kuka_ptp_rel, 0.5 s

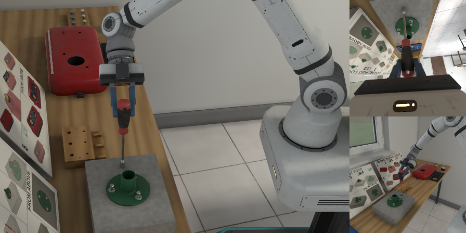R joints 12 33 100 49 74 46, 576 52 260, -8 76 -65, -100 -10 0, 32. Torso joints 507. Base. Camera 573 1061 1065, -10 -77 -63, -100 6 7

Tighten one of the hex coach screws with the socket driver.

PTP_REL {A1 -5.88, A2 -5.28, A3 1.37, A4 -15.19, A5 -11.09, A6 13.39}
GRIP(0.0)
